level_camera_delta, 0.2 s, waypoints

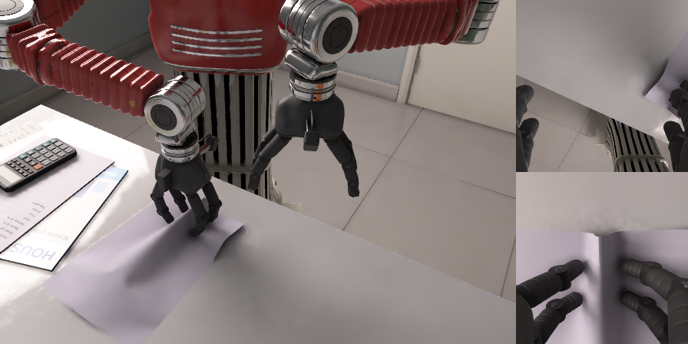R -121 605 613, 0 100 0, 84 0 -54, 34, tips 18 -24 146, 18 26 146, -18 26 146, -18 -28 146. L 74 450 543, 0 100 0, -100 0 9, 126, tips 18 74 147, 18 -74 147, -18 -74 147, -18 74 147. Camera 620, 1 63 78, 100 -1 0

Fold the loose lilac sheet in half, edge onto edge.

R505503504500500500493t500504500i500496500m500496500r500503500 L500500500
